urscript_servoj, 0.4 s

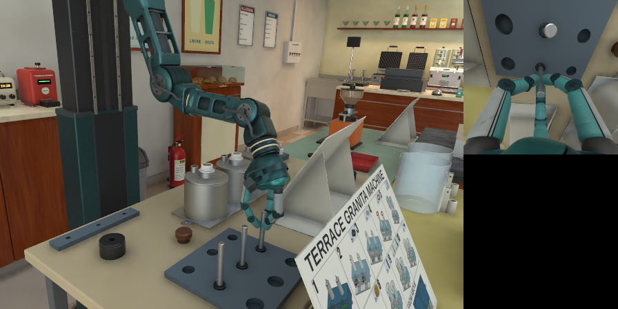R joints 2 18 70 -16 -51 -154, 546 -43 887, 0 0 -100, -92 38 0, 7, tips 0 -11 152, 10 6 152, -11 6 152. Torso joints 839. Base. Camera 859 -640 1246, -54 79 -29, 82 58 5
servoj([0.0406, 0.3207, 1.2208, -0.2872, -0.8972, -2.6845])
rq_move(243)
set_thumb([0.000, -0.011, 0.152])
set_index([0.010, 0.006, 0.152])
set_middle([-0.011, 0.006, 0.152])
set_torso([0.839])
set_base([0.000, 0.000, 0.0000])

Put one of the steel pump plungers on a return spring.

servoj([0.0293, 0.2788, 1.4829, -0.2696, -1.1155, -2.7220])
rq_move(255)
set_thumb([0.000, 0.002, 0.146])
set_index([-0.005, -0.003, 0.142])
set_middle([0.005, -0.003, 0.143])
set_base([0.000, 0.000, -0.0004])
